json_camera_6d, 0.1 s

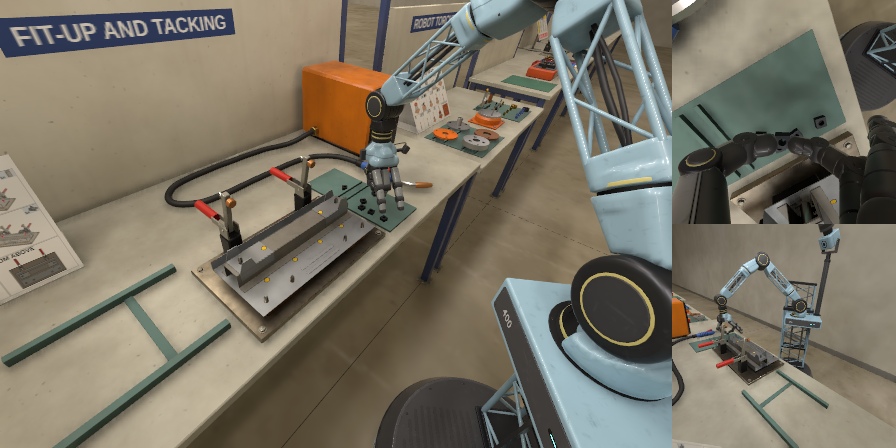R 134 -105 1016, -1 84 55, 31 52 -79, 12, tips 0 -20 158, 30 112 167, 0 15 160, -30 112 167. Base. Camera 1433, 5 -77 -64
{"arm": {"position": [0.134, -0.105, 1.016], "rotation": [0.952, -0.159, 0.261, 0.306, 0.524, -0.795], "gripper": 0.012, "thumb": [0.000, -0.020, 0.158], "index": [0.030, 0.112, 0.167], "middle": [0.000, 0.015, 0.160], "ring": [-0.030, 0.112, 0.167]}, "base": [0.000, 0.000, 0.000]}

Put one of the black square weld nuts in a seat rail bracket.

{"arm": {"position": [0.119, -0.138, 0.972], "rotation": [0.984, -0.080, 0.162, 0.179, 0.545, -0.819], "gripper": 0.000, "thumb": [0.000, -0.016, 0.155], "index": [0.030, 0.104, 0.172], "middle": [0.000, 0.008, 0.156], "ring": [-0.030, 0.104, 0.172]}, "base": [0.000, 0.000, 0.000]}
